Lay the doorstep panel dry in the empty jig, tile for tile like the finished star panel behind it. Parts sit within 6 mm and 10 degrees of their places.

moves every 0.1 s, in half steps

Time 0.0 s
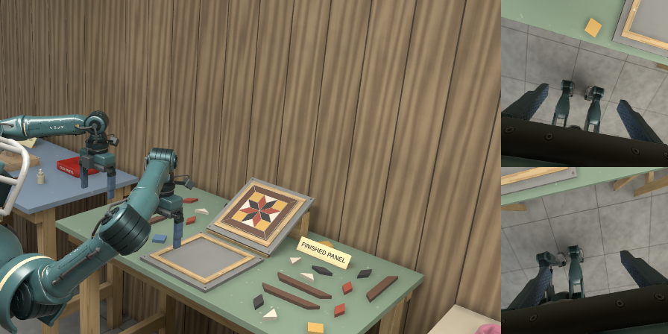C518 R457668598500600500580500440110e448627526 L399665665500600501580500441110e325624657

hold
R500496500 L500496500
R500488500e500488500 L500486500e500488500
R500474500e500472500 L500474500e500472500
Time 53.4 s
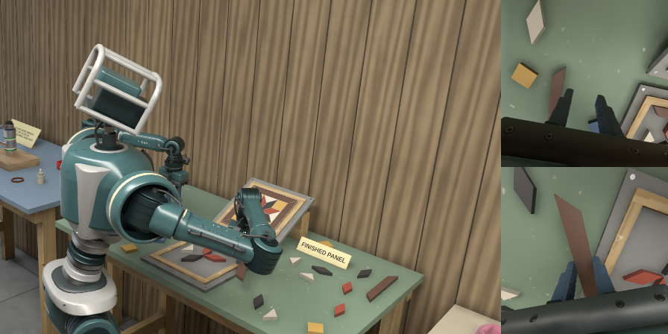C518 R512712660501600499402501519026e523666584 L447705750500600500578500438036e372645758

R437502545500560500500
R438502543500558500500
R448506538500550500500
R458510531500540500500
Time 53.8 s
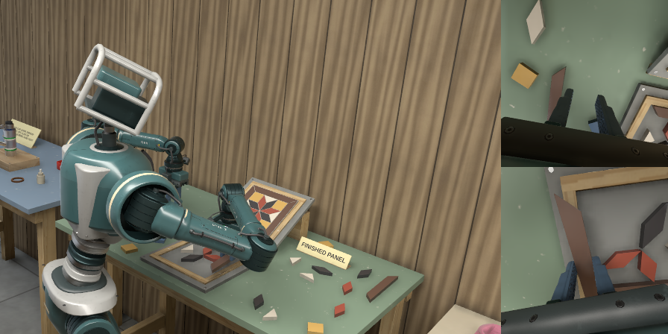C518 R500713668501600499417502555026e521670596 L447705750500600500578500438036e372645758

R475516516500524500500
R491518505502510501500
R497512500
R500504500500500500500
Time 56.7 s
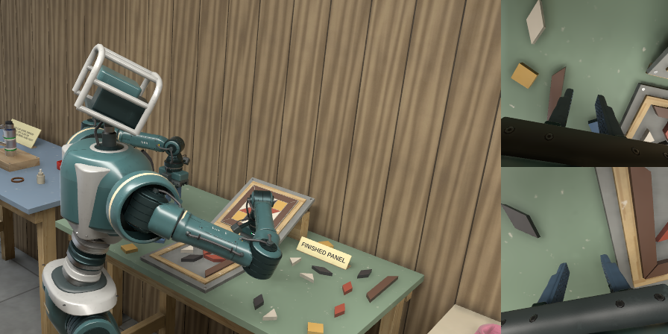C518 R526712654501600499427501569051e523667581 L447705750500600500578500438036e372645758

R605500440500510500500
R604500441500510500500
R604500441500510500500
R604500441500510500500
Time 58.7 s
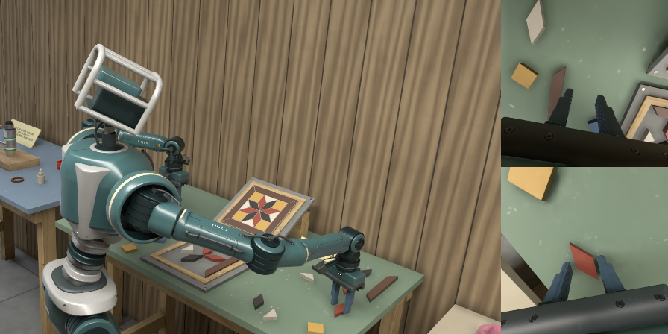C518 R585722621500600499439500580041e524662577 L447705750500600500578500438036e372645758

R500512500498500499485
R500506500
hold
hold
R500498500
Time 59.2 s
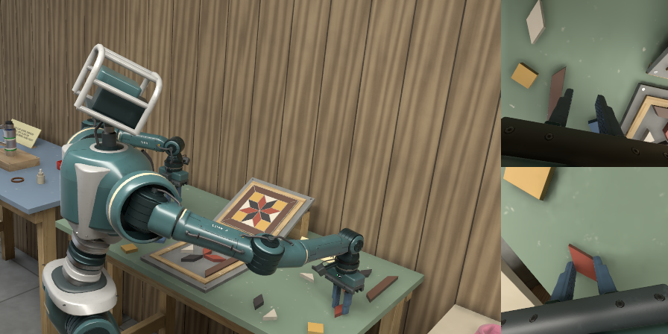C518 R585723621500600499439501579029e524662577 L447705750500600500578500438036e372645758

R500486500
R495468504
R471450515501498498500
R442444529501496498500
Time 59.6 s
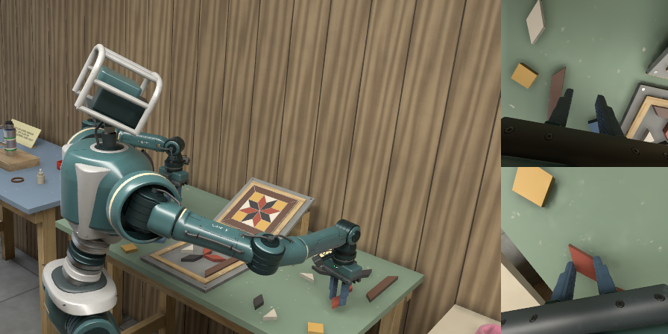C518 R581716623501600499439501579029e524660574 L447705750500600500578500438036e372645758

R418460540500496500500
R402482548502494501500
R394496552500492503500
R393498553500494503500
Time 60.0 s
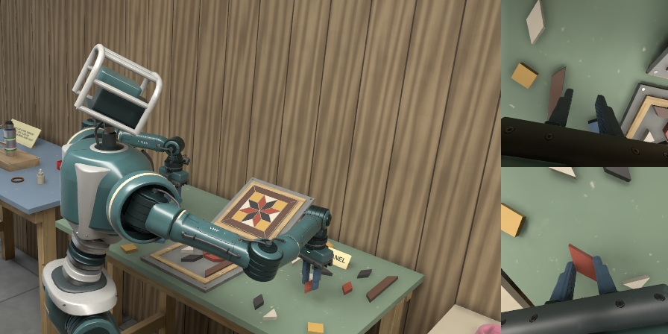C518 R560712633501600499435501576029e523661567 L447705750500600500578500438036e372645758

R391500555499494502500
R391500555500494500500
R393502553502492501500
R393502553500492503500
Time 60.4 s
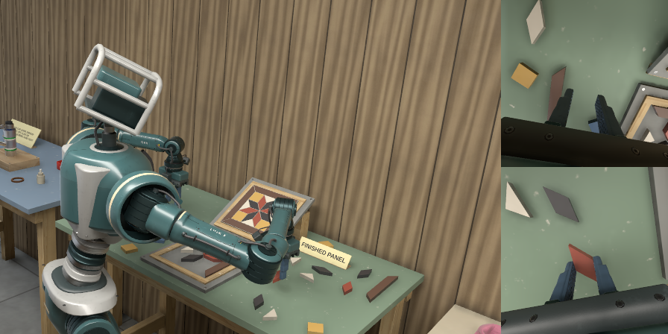C518 R537712644501600499431501572029e522664569 L447705750500600500578500438036e372645758

R393500553500494503500
R393500553500494500500
R393500553500494500500
R393500553500494503500
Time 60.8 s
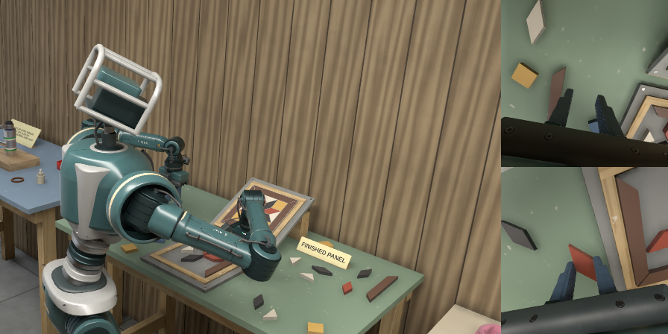C518 R514712656502600499428502569029e522668580 L447705750500600500578500438036e372645759

R395500553500492503500
R394500552500492500500e497496579
R394500552500494500500e493494583
R397502551500494500500e488494584
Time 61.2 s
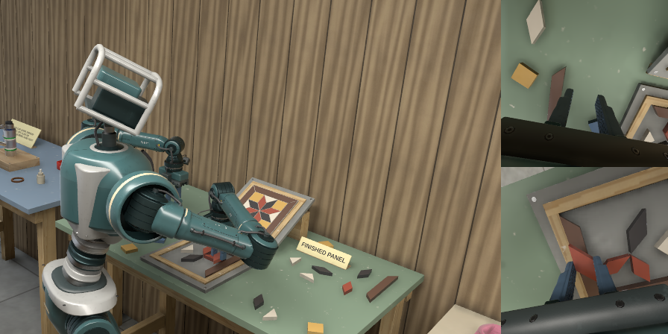C518 R491712667502600499424502565029e521669597 L447705750500600500578500438036e372645759

R410506544502494501500e485488577
R429510536502496501500e485492562
R457516520e486506535
R482518506
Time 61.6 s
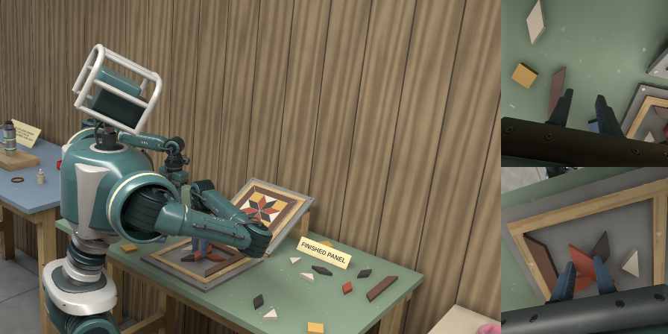C518 R478715673502600500423502564029e518668610 L447705750500600500578500438036e372645759

R497514500
hold
hold
hold
R504502501500498500500
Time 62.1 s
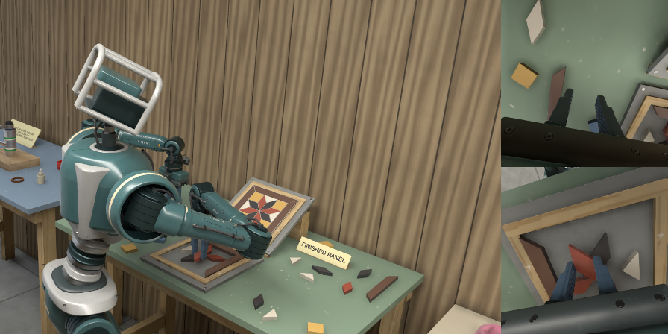C518 R478716673501600500423501563029e518669610 L447705750500600500578500438036e372645758

R507506501
R506510499
R501514498
R499512502499498502500
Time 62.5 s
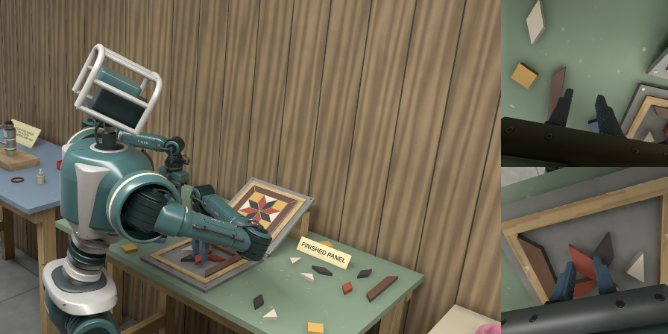C518 R479719673501600500422501563029e518670609 L447705750500600500578500438036e372645758

R498510503
hold
R500502500
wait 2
R500500500
R500498500500500500508
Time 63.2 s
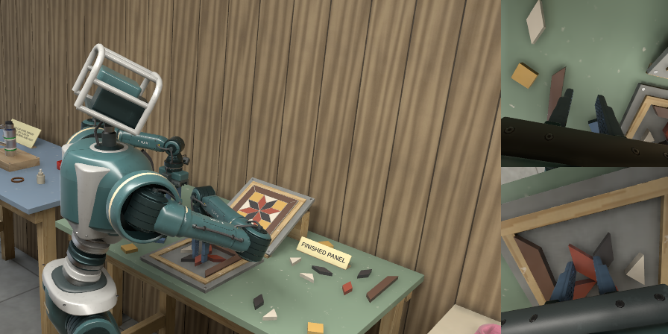C518 R479720674501600499422501562029e517671609 L447705750500600500578500438036e372645758

hold
hold
hold
R502498501
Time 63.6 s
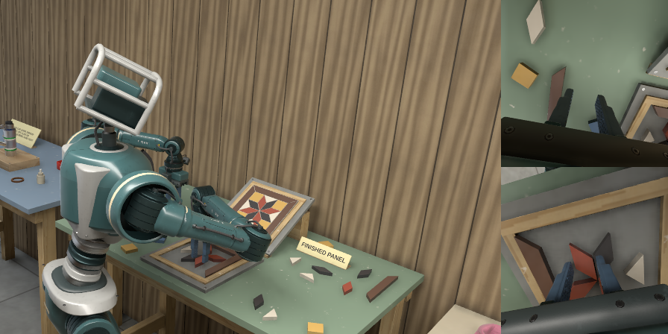C518 R479719674501600499422501562037e517671609 L447705750500600500578500438036e372645758

R503484500
R507470491500500500514
R531466463
R556470435500498500500
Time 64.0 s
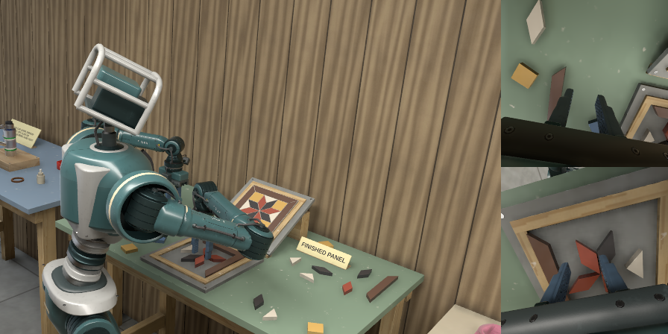C518 R482714670501600499422501562051e520668606 L447705750500600500578500438036e372645759

R572482414
R577494408500498500500
R577500408498496499500
R578500409
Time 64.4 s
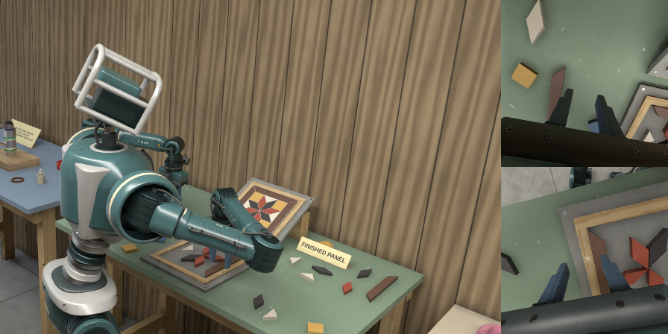C518 R498712651501600500420501561051e524664581 L447705750500600500578500438036e372645758

R580500407500498500500
R578500406500498500500
R578500406500496500500
R580500407
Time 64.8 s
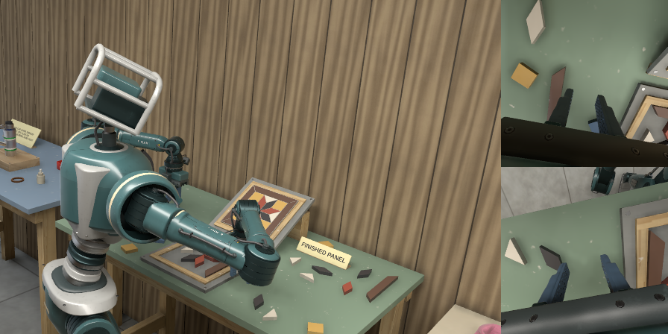C518 R515712631500600500419500559051e519658555 L447705750500600500578500438036e372645758

R580502407498498499500
R577504411498498499500
R567512420
R553518435500498500500
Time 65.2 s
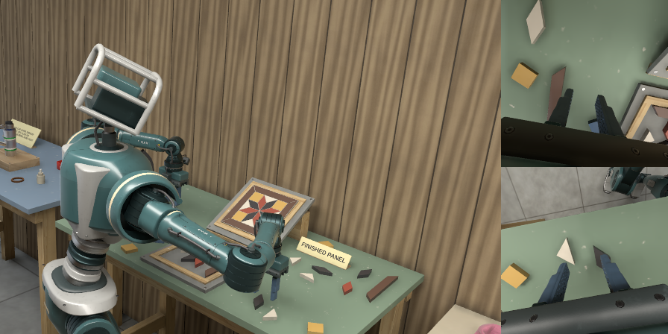C518 R531713612500600500419500558051e511653539 L447705750500600500578500438036e372645758

R534522460
R516522482
R505514494
hold
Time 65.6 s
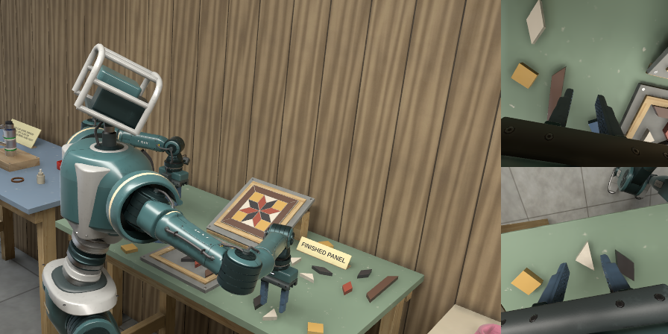C518 R535717606500600500418500557051e509653536 L447705750500600500578500438036e372645758

hold
hold
R502520501498500499490
R503538500
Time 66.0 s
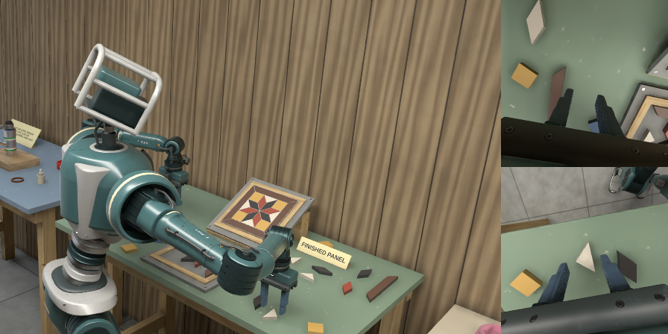C518 R536720606500600499418501557047e509653536 L447705750500600500578500438036e372645758

R503534500499498502500
R502518501500498500484
R499506502500500500500
hold
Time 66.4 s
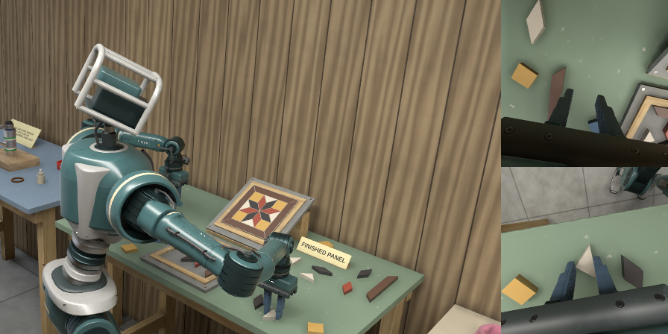C518 R536724607500600499418500557029e509655537 L447705750500600500578500438036e372645758

R500500500
R501498498
R500486500500500500497
R498468503500498500500
R478452521500486500500
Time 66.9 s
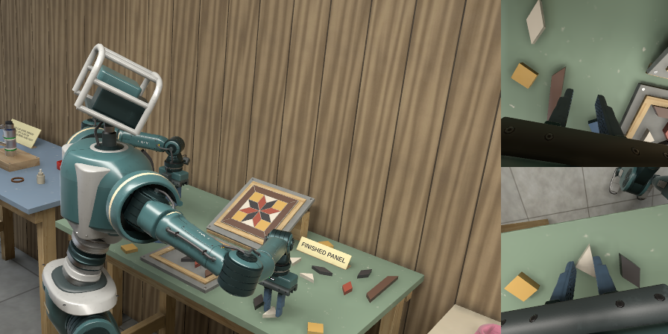C518 R535720607500600499417500556028e509654537 L447705750500600500578500438036e372645758

R457446542500472500500e516488518
R437462565500458500500
R425480576500450500500
R419494581500446500500
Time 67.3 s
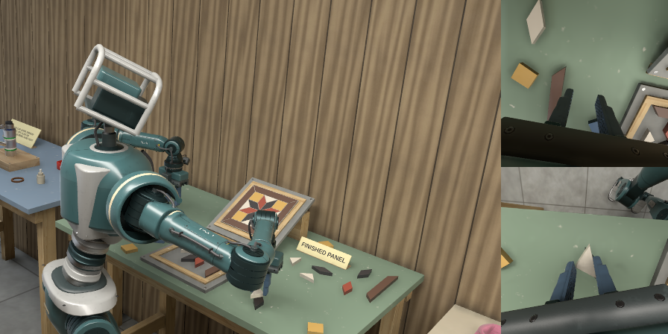C518 R523712619501600499405501531028e514654544 L447705750500600500578500438036e372645759

R418500583500444500500
R416500582500444503500
R416500582500446503500
R419500581502446501500
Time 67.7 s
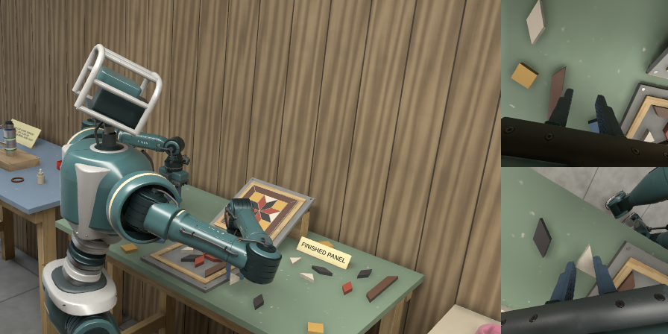C518 R505712637500600499401500490028e522660563 L447705750500600500578500438036e372645759

R418500583502446501500e518514610
R418500583500446500500
R419500581500446500500
R417500580502446501500
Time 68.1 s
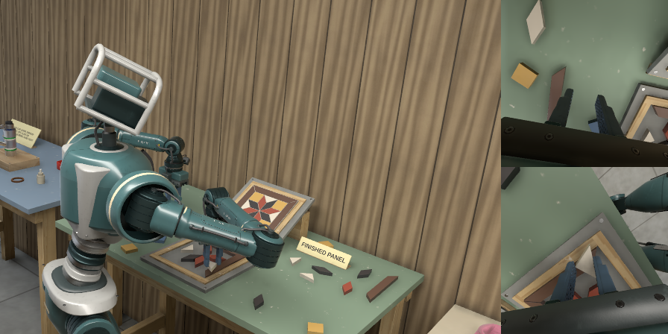C518 R488712655501600499413500451028e524663589 L447705750500600500578500438036e372645759

R421502578502446501500
R432506568502454501500
R445510554500464500500
R468516531500478500500
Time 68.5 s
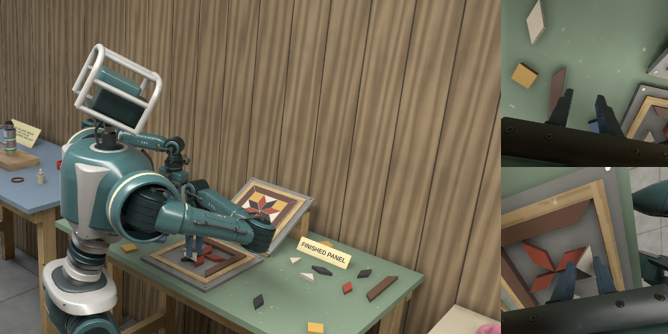C518 R473713669501600499435500424028e519664611 L447705750500600500578500438036e372645759

R489518511
R497514500
hold
hold
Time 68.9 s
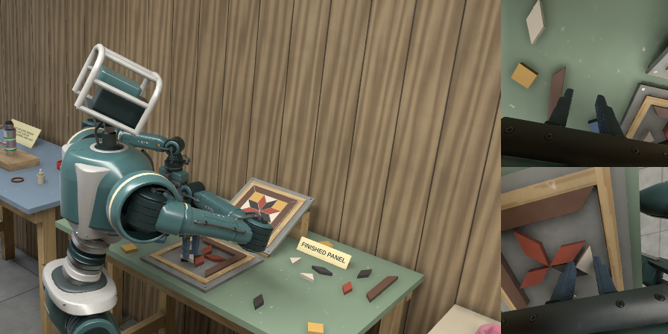C518 R471716671501600499438500422028e518665612 L447705750500600500578500438036e372645758

hold
R500504500
R500510500503500500500
R502514501
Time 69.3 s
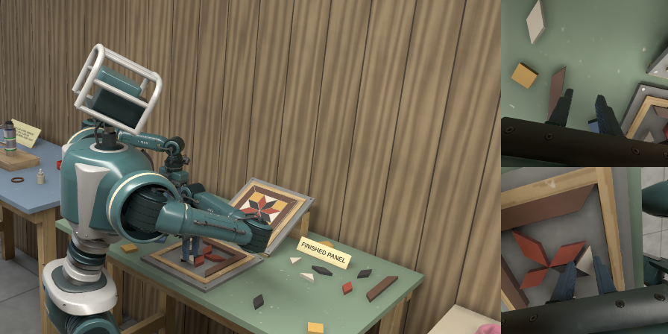C518 R471717671501600500438501422028e518666612 L447705750500600500578500438036e372645758

R502514501500500500500
R500512503
hold
R499502502
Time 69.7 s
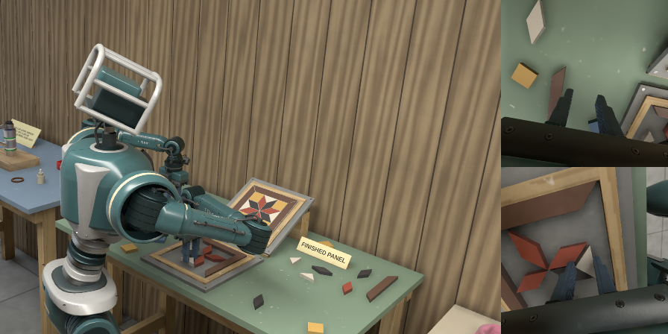C518 R472719671502600500438501422028e518667612 L447705750500600500578500438036e372645758

hold
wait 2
R500500500500500500508
hold
hold
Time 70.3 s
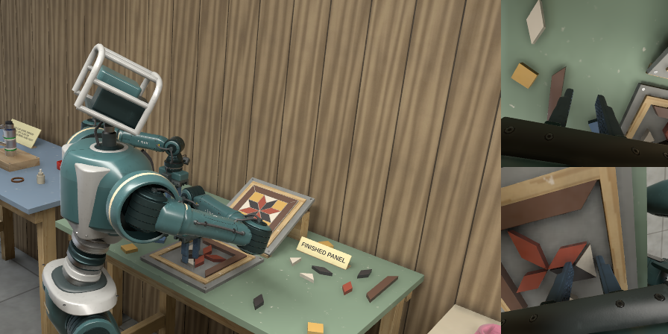C518 R471720671502600500438501422036e518667612 L447705750500600500578500438036e372645758

hold
R501492498
R502478497
R519468485500506500528
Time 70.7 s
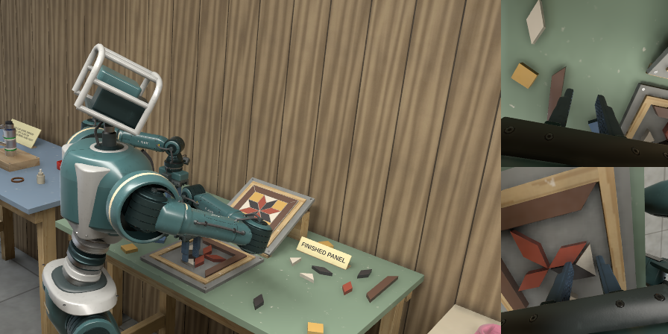C518 R472717671501600500438501422036e518666612 L447705750500600500578500438036e372645758

R549466462500514500500
R574474441500522500500
R585488430500526500500
R589496428500528500500
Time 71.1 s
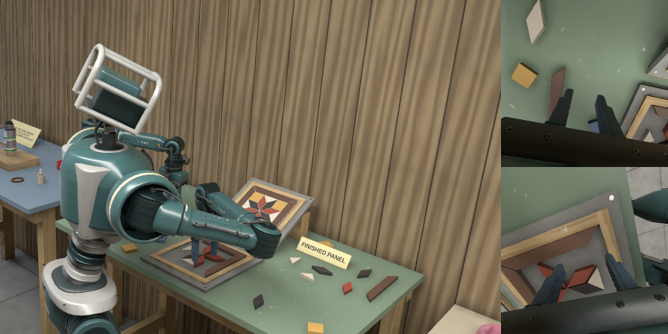C518 R486712660501600500427501432064e524662595 L447705750500600500578500438036e372645758

R591500426500528500500
R591500426500528500500
R589502425497528500500
R588500426497526500500
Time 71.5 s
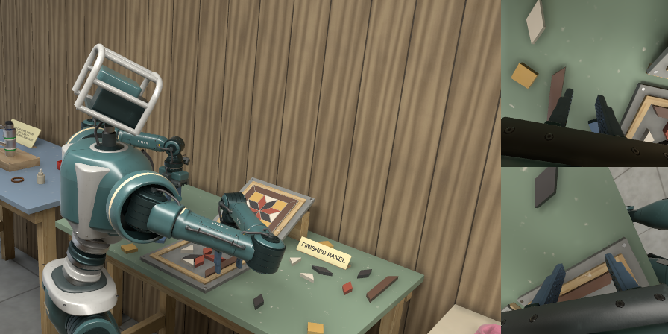C518 R505712644501600500414500449064e524659570 L447705750500600500578500438036e372645758

R591500426498526499500
R591500426500528500500
R591500426500528500500
R591500426498528499500
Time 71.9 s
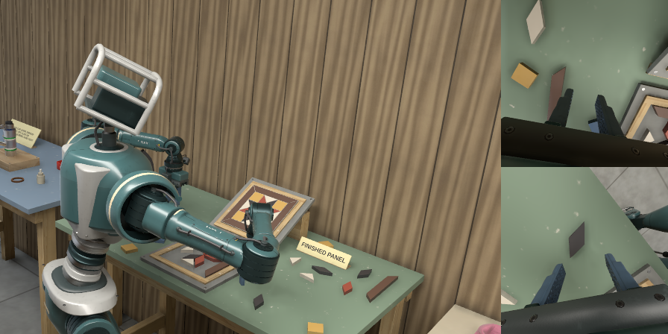C518 R524712628500600500406500467064e519655552 L447705750500600500578500438036e372645758

R589500428498528499500
R591500426500528500500
R591500426501526498500
R589502425500526497500
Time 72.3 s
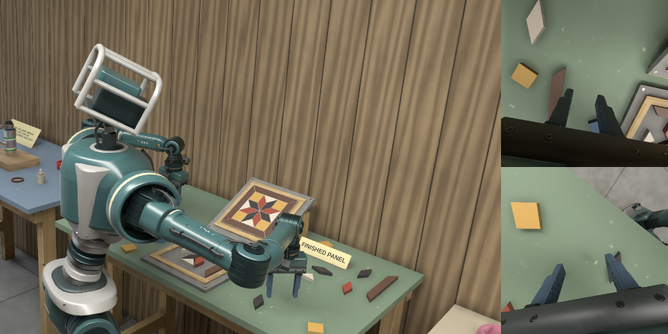C518 R544712612500600500401500487064e513652542 L447705750500600500578500438036e372645758

R588504426498528499500
R582508434500526500500
R569516444500520500500e502496501
R546520460498514499500
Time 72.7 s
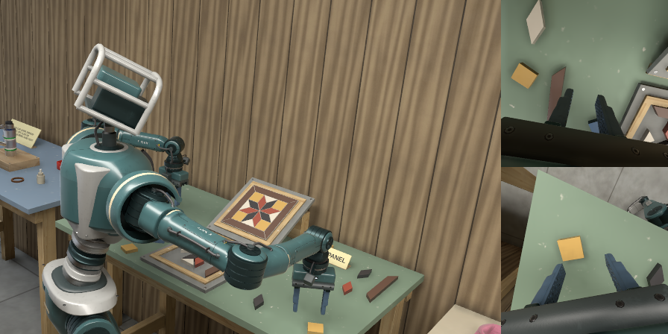C518 R561714597499600500400499506064e512651540 L447705750500600500578500438036e372645758

R526520480498508499500
R511518493
hold
hold
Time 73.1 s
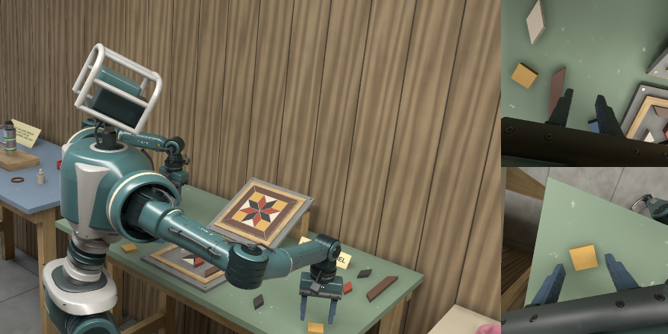C518 R564717594499600499400500510064e512652541 L447705750500600500578500438036e372645758

hold
hold
R500520500500500500490
R500538500
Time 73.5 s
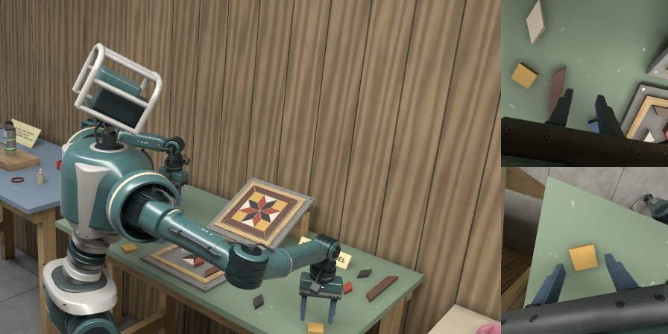C518 R564719595500600499400500510059e512652541 L447705750500600500578500438036e372645758

R502534501
R500516500500500500485
R500506500
hold
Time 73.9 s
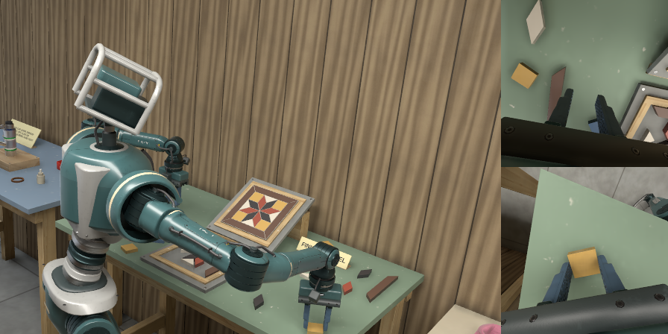C518 R564723595500600500400500510042e513654542 L447705750500600500578500438036e372645759

hold
R500500500
R500486500500500500497
R496468502
R477450520501492498500
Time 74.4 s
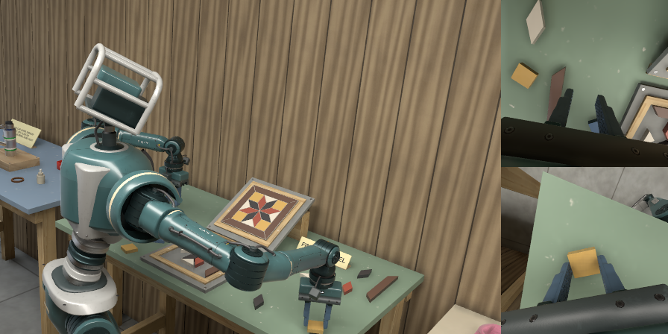C518 R564720595499600499400500510042e513653541 L447705750500600500578500438036e372645758

R451444543501482498500
R428460563500474500500
R416482572499472502500
R410496577499470502500
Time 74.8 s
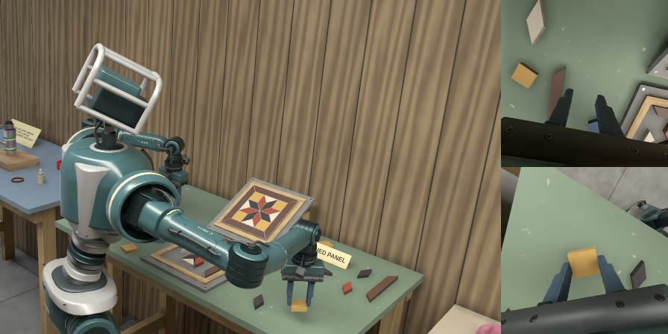C518 R550712607500600499400500493042e513651541 L447705750500600500578500438036e372645758

R409500578500468500500e518504526
R409502578502468501500
R409500578502468501500
R410500577500468500500
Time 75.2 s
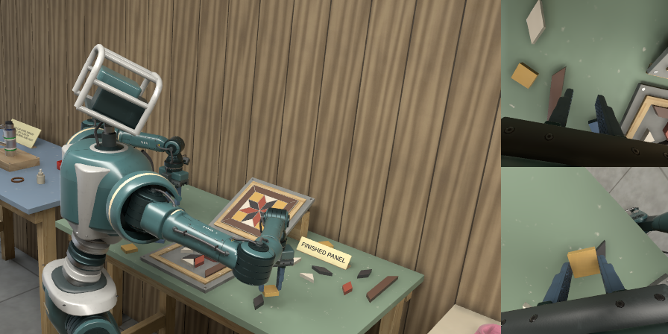C518 R531712624501600500405501469042e517653549 L447705750500600500578500438036e372645758

R410500577500468500500
R410500577500468503500
R410500577500468503500
R408500576500470500500
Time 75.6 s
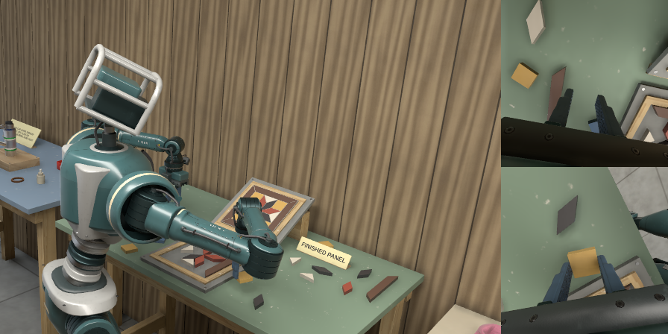C518 R511712640501600499415500447042e523658566 L447705750500600500578500438036e372645758

R407500577500470500500
R410500577500468500500e508510607
R414502575500470500500
R424504565502474501500
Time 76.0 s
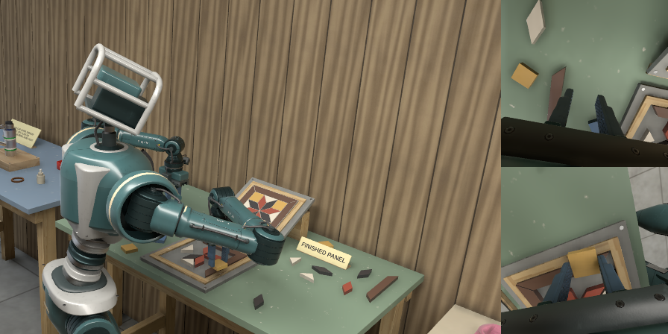C518 R492712657502600499430501429042e524661589 L447705750500600500578500438036e372645759

R437510552502478501500
R464516530500486500500
R486520512
R499514502
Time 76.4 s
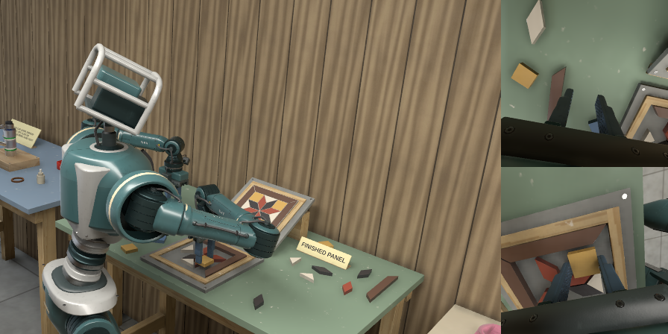C518 R483715664502600499438500422042e522664600 L447705750500600500578500438036e372645759

hold
hold
hold
R497506500
R497512500
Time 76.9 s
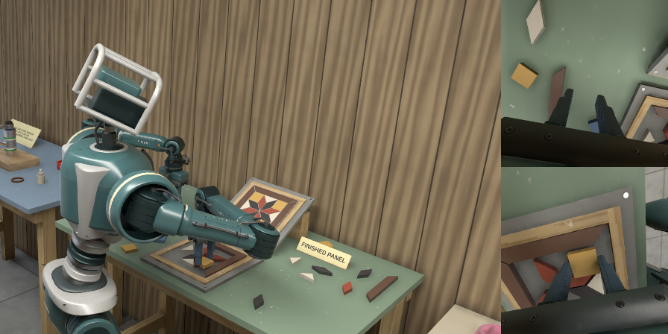C518 R483716664502600499438500422042e522664600 L447705750500600500578500438036e372645758

R497520500
R500522500
R500516500
hold
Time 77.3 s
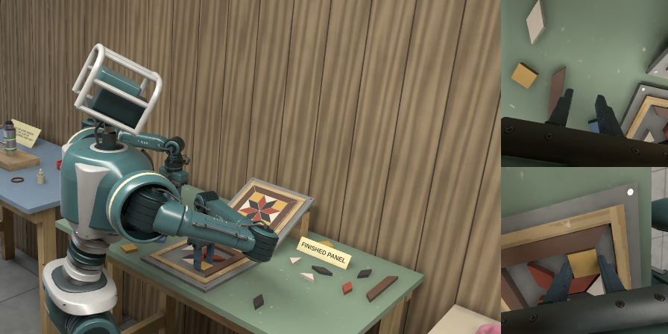C518 R483720664502600499438500422042e522666600 L447705750500600500578500438036e372645758

hold
R500502500500500500508
hold
hold
